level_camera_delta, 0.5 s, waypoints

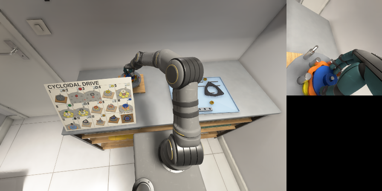R -96 579 554, -1 100 2, -77 -2 64, 38, tips 13 12 104, 20 63 106, 5 62 106. Base. Head -6 57. Camera 691, 0 83 55, 100 0 0

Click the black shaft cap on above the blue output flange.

R507473500500500500472t501524495i499490498m500490496 B500500500
